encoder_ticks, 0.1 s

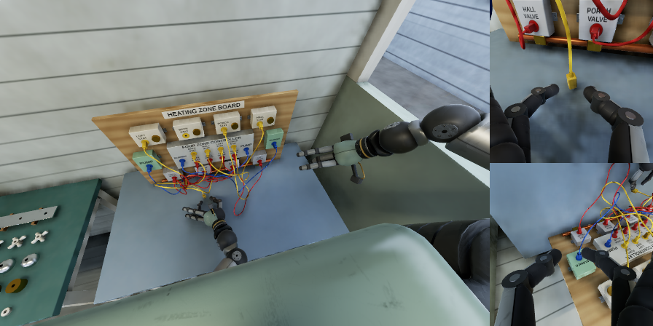R joints 103 105 -102 133 -60 5 31, 405 -369 299, 41 36 -84, -5 92 38, 26, tips 0 -22 145, 23 102 129, 0 21 146, -23 102 129. L joints -9 -1 -50 80 66 -5 94, 480 80 37, 91 29 -31, 27 -96 -11, 32, tips 0 26 145, 23 -103 129, 0 -24 147, -23 -103 129. Torso joints 858. Base. Camera 124 -21 776, 58 -14 -80, -24 -97 0
3216,3245,882,3564,1369,2103,2402,26,0,-22,145,23,102,129,0,21,146,-23,102,129,1945,2032,1474,2958,2804,1992,3122,32,0,26,145,23,-103,129,0,-24,147,-23,-103,129,858,0,0,2048

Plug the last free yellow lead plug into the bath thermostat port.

3215,3245,882,3563,1369,2103,2402,26,0,-22,145,23,102,130,0,21,146,-23,102,129,1958,2017,1491,2933,2800,1997,3145,30,0,25,145,23,-103,129,0,-23,147,-23,-103,129,857,0,0,2048
